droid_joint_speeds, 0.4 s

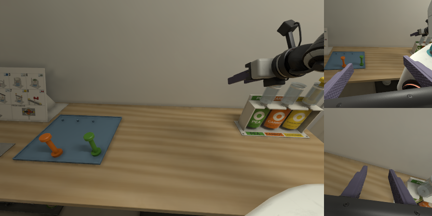R joints 112 110 -83 132 -114 77 44, 413 -526 1161, 74 -32 -59, -39 -92 0, 54. L joints 121 128 -36 130 -18 87 12, 150 273 1325, 68 -65 -34, -61 -76 25, 128. Torso joints 385. Base. Head -29 36. Camera 146 -42 1370, 71 -39 -59, -48 -87 0

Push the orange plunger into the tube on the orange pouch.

[-0.17, -0.52, -0.03, 0.15, -0.13, -0.04, 0.44, 0.58, 0.00, 0.00, 0.00, 0.00, 0.00, 0.00, 0.00, 0.00, 0.000, 0.000, 0.000, 0.000, 0.00, 0.00]
